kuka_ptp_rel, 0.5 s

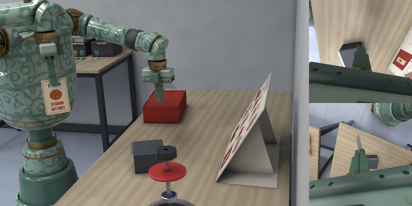R joints 131 62 -111 123 144 -109 49, 375 -276 370, 1 1 -100, -70 71 0, 0. L joints 78 12 -71 67 110 -120 10, 558 77 211, 0 1 -100, 99 15 0, 0. Torso joints 376. Base. Camera 1269 -1225 686, -47 83 -31, 88 47 -7

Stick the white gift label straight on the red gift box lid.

R: PTP_REL {A1 -0.09, A2 0.15, A3 0.00, A4 -0.08, A5 -0.06, A6 -0.01, A7 -0.19}
L: PTP_REL {A1 -0.08, A2 0.05, A3 -0.02, A4 0.42, A5 -0.32, A6 0.24, A7 0.17}
SET_base({forward -21.8, left 64.1, turn_left 1.73})
